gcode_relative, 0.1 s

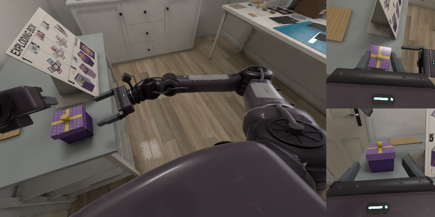R 451 60 85, 8 99 -14, 100 -8 0, 110. L 435 168 200, 67 -1 -74, -1 -100 0, 50. Base. Camera 117 -33 456, 51 -27 -82, -46 -89 0

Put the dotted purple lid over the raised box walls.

G4 P0
